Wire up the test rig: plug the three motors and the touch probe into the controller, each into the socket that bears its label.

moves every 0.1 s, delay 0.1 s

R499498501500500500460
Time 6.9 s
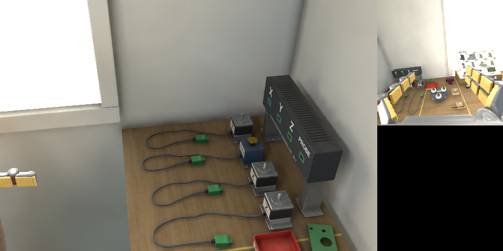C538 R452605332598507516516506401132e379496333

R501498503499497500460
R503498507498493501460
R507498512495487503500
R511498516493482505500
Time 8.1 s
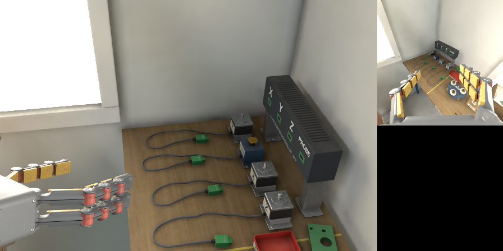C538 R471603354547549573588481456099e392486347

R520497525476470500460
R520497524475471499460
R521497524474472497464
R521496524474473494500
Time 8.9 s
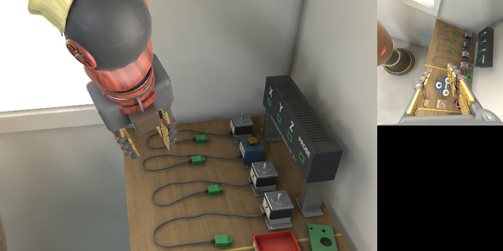C538 R490602374506592539583473550044e399482367

R523496523477474485500
R523496523478474484500
R523496523480474482500
R523496522481474481500
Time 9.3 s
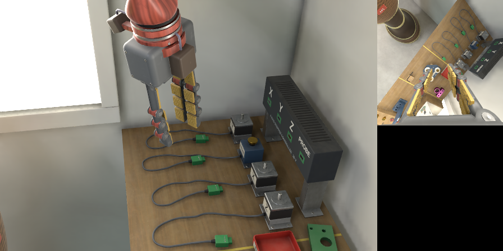C538 R499601383515598515557479580044e398481374

R523496522483474480500
R522496521485475480500
R520496519487477481500
R517497516490480484500
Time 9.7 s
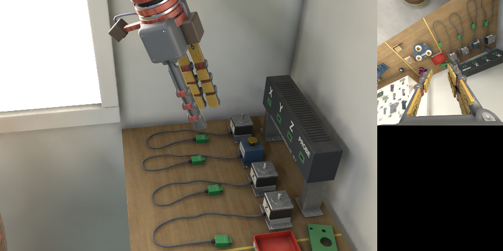C538 R510599394542591501516492598044e393480381

R513498513493484487500
R510498509495488490500
R505499504497493493500
R501499500499497497500
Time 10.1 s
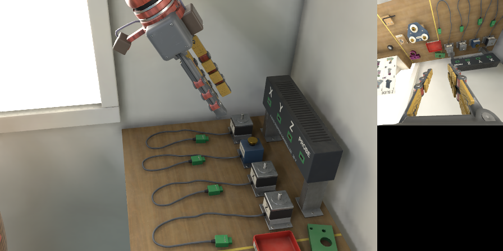C538 R516599399554584502497500600044e392481382

hold
R498498498
hold
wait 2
R498497497
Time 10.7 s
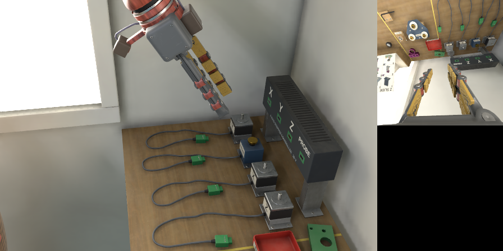C538 R515599399555584502496500600044e392481382

hold
hold
R498498498
hold
hold
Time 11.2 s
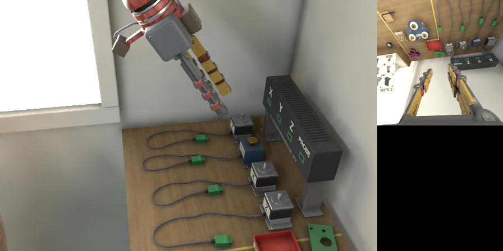C538 R515598398555584502496500600044e392481381

R499500499
R499503499e504505501
R499507499e504509501
R498511499e503514501
R498513499e503517501
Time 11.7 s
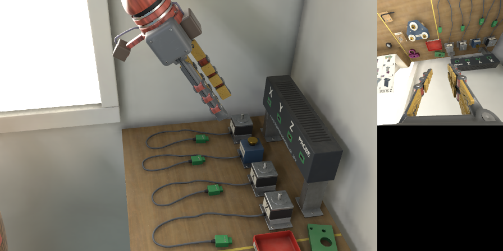C538 R515602398555584502496500600044e392484382

R498517499e504520501
R499521499e506522501
R499525498e507524501
R499524498e506524501
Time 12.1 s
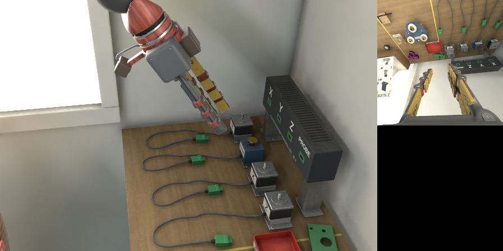C538 R515611398555584502496500600044e393492382

R499520499e504523501
R498518499e503522501
R498518499e503522501
R498520499e504522501
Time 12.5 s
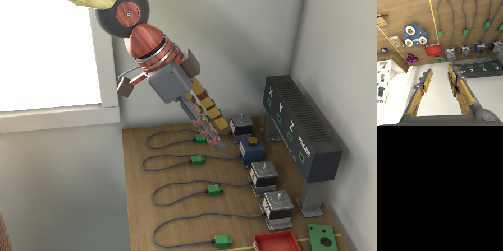C538 R515620398555584502496500600044e393501382

R499519499e504522501
R499520499e504522501
R499519498e504522501
R499518498e504522501
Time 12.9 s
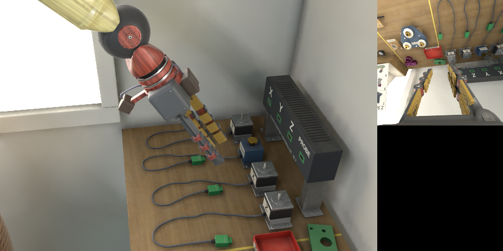C538 R515628398555584502496500600044e393507382

R499518499e503521501
R499518499e504521501
R499517499e503521501
R499519499e504522501
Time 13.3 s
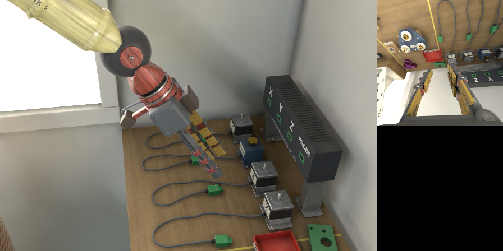C538 R515637398555584502496500600044e393518382

R498520499e504522501
R498518499e503521501
R499517499e503521501
R499518499e504521501
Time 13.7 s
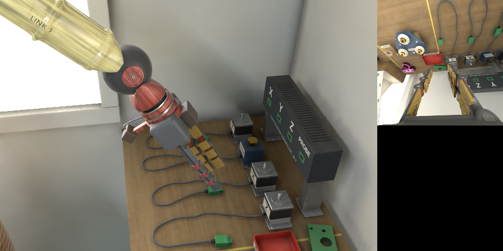C538 R515645398555584502496500600044e393526382

R499519499e504521501
R499518499e504521501
R499517499e503520501
R499516499e503520501
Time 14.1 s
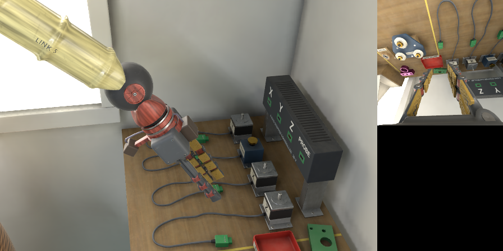C538 R515652398555584502496500600044e393532382

R499517499e503520501
R498518499e503520501
R499517499e503520501
R499517499e504520501
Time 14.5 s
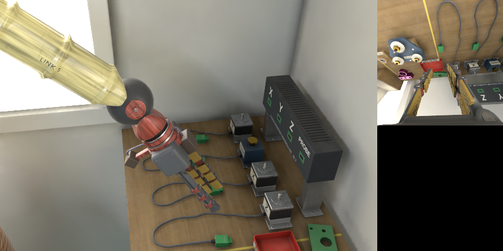C538 R515661398555584502496500600044e393542382

R499517498e504520501
R499517498e503519501
R499516499e503519501
R499516499e503519501
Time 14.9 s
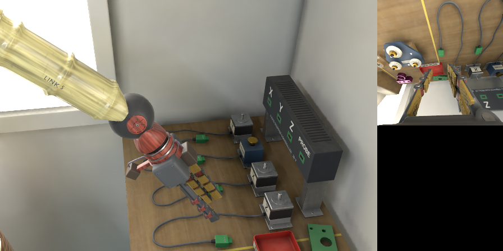C538 R515668398555584502496500600044e393550382

R499516499e503519501
R499517499e503519501
R499516499e503519501
R499516499e503519501
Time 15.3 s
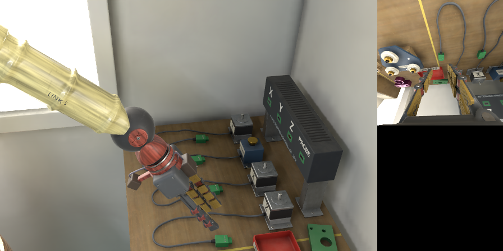C538 R515675398555584502496500600044e393555382

R499516499e503519501
R498515499e502519501
R499512499e500518500
R499507499e500514500
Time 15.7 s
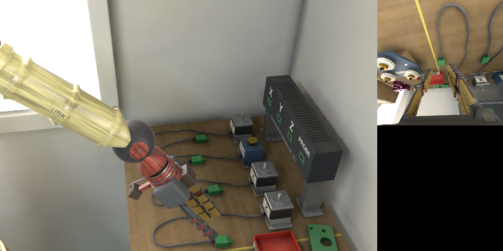C538 R515683398555584502496500600044e392564382

hold
hold
hold
R499500499
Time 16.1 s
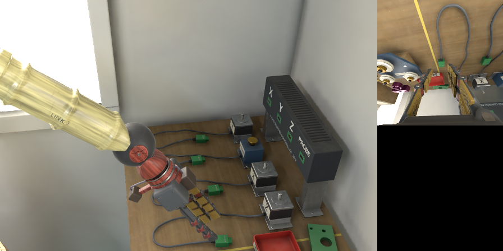C538 R515683398555584502496500600044e392566381

hold
R499499499500500500487
R500502500
R502506501
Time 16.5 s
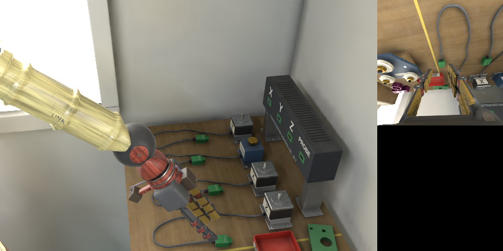C538 R515683398555584502496500600044e392566381

R505513502
R507517503500499499500
R506519502
R504515501
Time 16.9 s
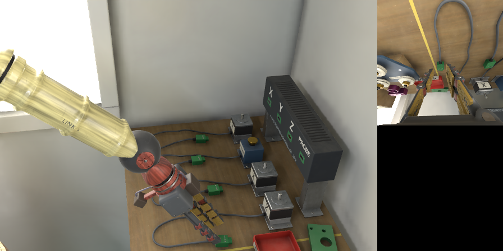C538 R518691400555584502496501600031e398569383

R502511500
R502509500
R501506499
R500503499
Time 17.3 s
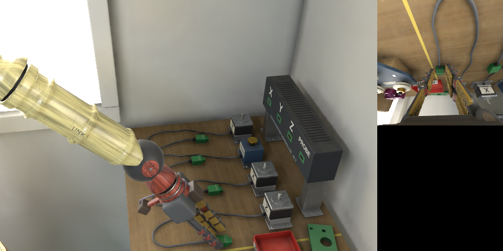C538 R519695400555583502495500600031e401571383

hold
R499499499500500500485
hold
hold
hold
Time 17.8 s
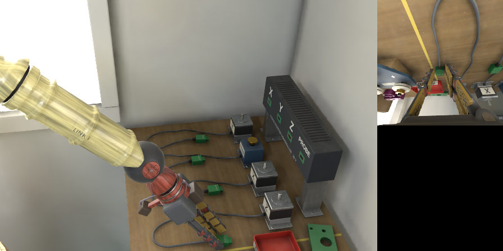C538 R519695400555583502495500600029e401571383

hold
hold
hold
hold
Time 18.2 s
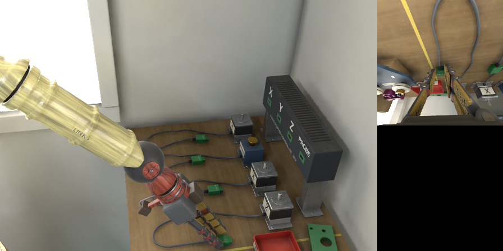C538 R519695400555583502495500600023e401571383

R499499499500500500490
hold
hold
hold
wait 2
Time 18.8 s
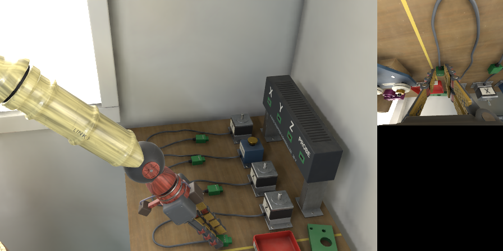C538 R519695400555583502495500600023e401571383

R499493500
R499486502
R500473509500499500500
R500464516
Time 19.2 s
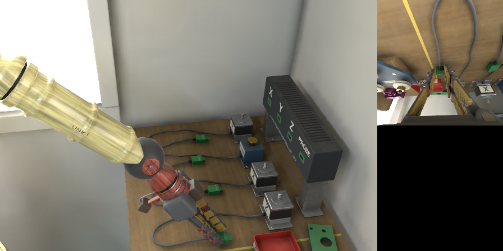C538 R519691401555583502495501600023e399569383

R501457524500498500500
R501456529500497500500
R503457532501497500500
R505458533501497500500
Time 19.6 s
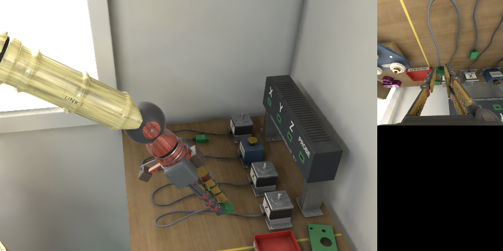C538 R520674413555583504492501600023e393566385

R510463536500496500500
R515469539500496500500
R522479541501497500500
R527486542501497499500
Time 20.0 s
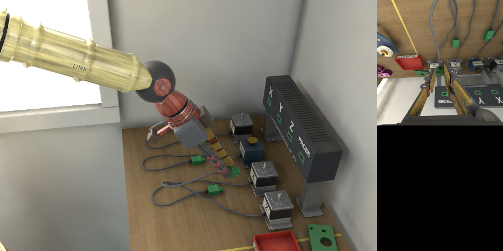C538 R526661429554584506487501599023e397566389

R530493542
R531495540501497499500
R531497532
R531498524501498499500
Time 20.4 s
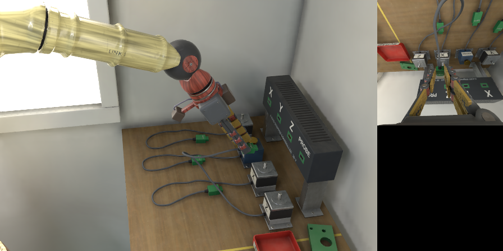C538 R539660445554584508484500599023e410572398

R531498516
R530498511
R525497507
R517498503
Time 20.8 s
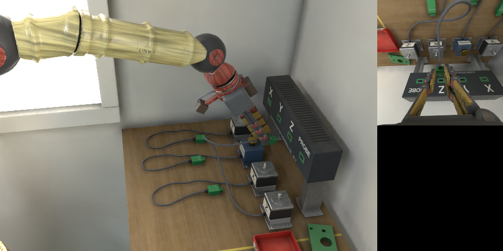C538 R551660451554584509483500599023e420578402

R508497500
R501497499
hold
hold
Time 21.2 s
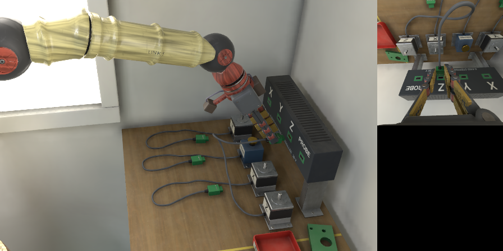C538 R554660451554583509483500599023e422579403

hold
hold
hold
R500498499
hold
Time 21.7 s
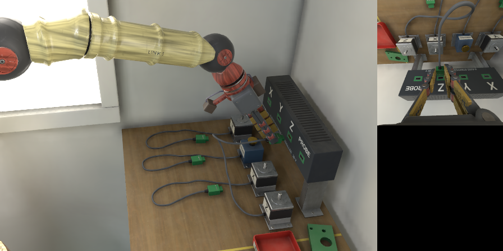C538 R554660452554583509483500599023e422579403

R499498499
hold
hold
R503497500
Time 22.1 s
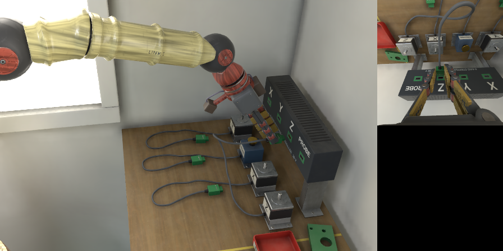C538 R554660452554583509483500599023e422579403

R507497501
R508497501
R507498501
R506498500
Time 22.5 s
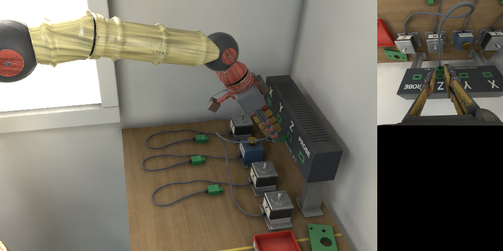C538 R557660452554584509483500599023e425581404

R507497500500499499500
R508498500
R511498501
R512499502
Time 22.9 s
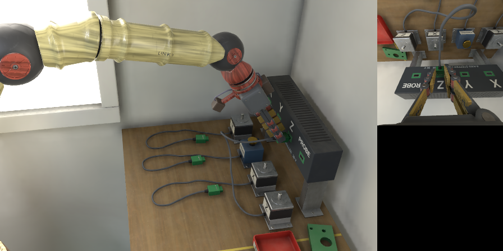C538 R559660453554584509482500598023e428583404

R512499502
R510500502
hold
hold
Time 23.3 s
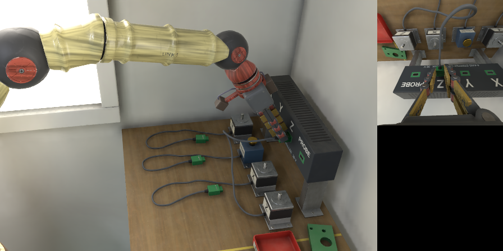C538 R560660453553585509483500598023e430585405

hold
R507499501
R503499500
R499498499
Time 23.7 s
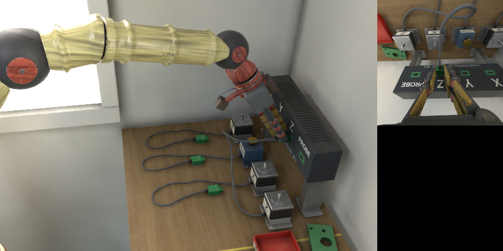C538 R560660453553585509483500598023e429585405

R497498499
R496497499501500498500
hold
hold
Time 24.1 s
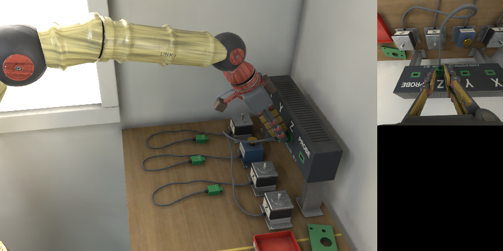C538 R560660453554583510483500598023e427583404

hold
hold
R497497499500500500510
R497497499500500500509
hold
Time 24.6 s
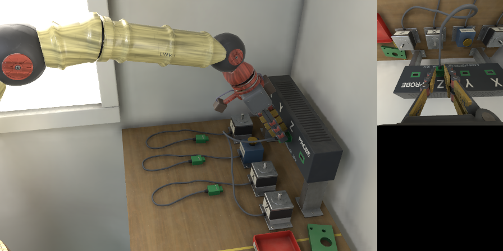C538 R560660453555583510483500598023e426582404

hold
hold
hold
hold
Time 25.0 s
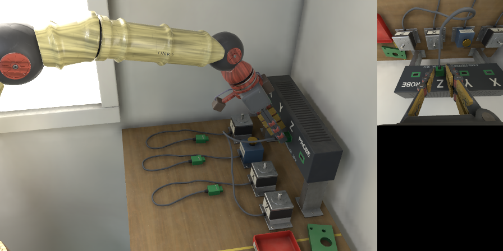C538 R559659453555583510483500598033e426582404

hold
hold
hold
hold
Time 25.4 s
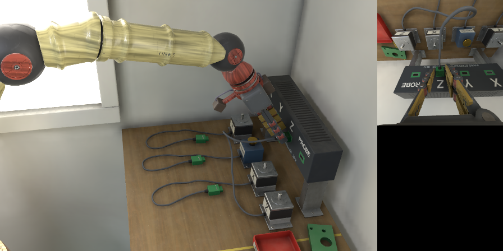C538 R559660453555583510483500598032e426582404

R494493498500500500512
R488488497
R477480494
R466477491
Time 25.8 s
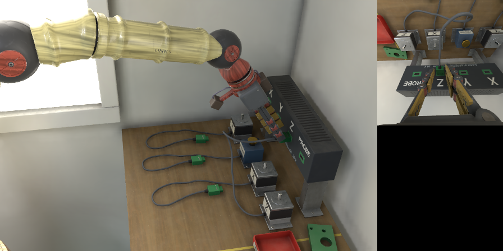C538 R555656452555583510483500598034e422579403

R455480488
R448488486
R446496484
R447500484
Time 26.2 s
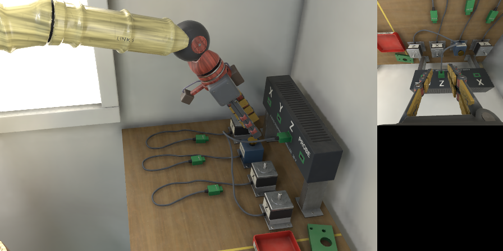C538 R535651447555583510482500598044e404569396

R447505484
R448511485500500501500
R456522486
R465536488500500500500
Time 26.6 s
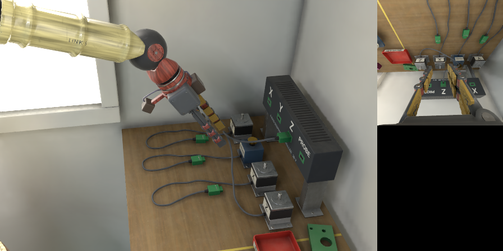C538 R517654442555583510482500598044e391564391

R481547492
R495551497
R505549499
R508544500
